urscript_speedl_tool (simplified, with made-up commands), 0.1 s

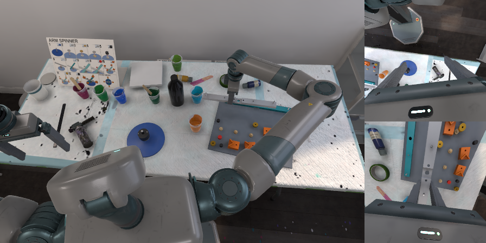R 179 931 678, 0 100 0, -21 0 -98, 30. L -472 614 278, 0 100 0, -98 0 -18, 128. Base. Camera 1098, -6 86 51, 100 7 0

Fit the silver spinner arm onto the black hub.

right: speedl(in_tool([-0.277, 0.087, 0.002, -0.01, 0.02, -0.25]), a=5)
right: rq_move(255)
left: speedl(in_tool([0.000, 0.000, 0.000, 0.00, 0.00, 0.00]), a=5)
left: rq_move(0)
set_base([0.000, 0.000, 0.00])
